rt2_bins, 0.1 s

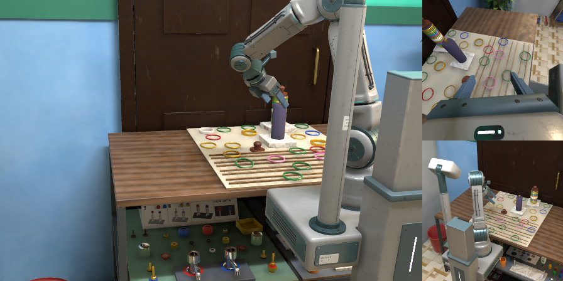R 444 100 245, 26 -66 -71, -93 -36 0, 80. Base. Camera -997 681 599, 92 -23 -31, -23 -97 3

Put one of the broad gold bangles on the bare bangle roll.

0 145 126 119 128 127 132 70 128 128 128
